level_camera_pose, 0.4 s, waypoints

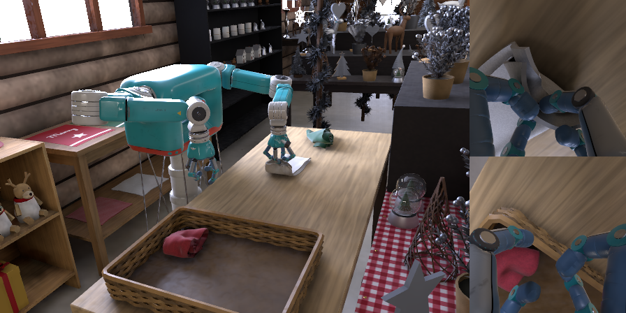R -127 491 1093, 1 100 0, 87 -1 -49, 37, tips 0 -27 120, 19 0 91, 0 23 124, -19 0 91. L 137 595 1429, -1 100 -2, -49 -2 -87, 0, tips 0 -2 113, 19 0 91, 0 -16 123, -19 0 91. Base. Camera 1445, -2 36 93, 100 7 0
R468623523501600500587499451037t500500500i500500500m500500500r500500500 L534649607499600498451498413000t500500500i500500500m500500500r500500500 B500500500

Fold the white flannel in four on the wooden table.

L543642623488598481452478415000t500496497m500514493
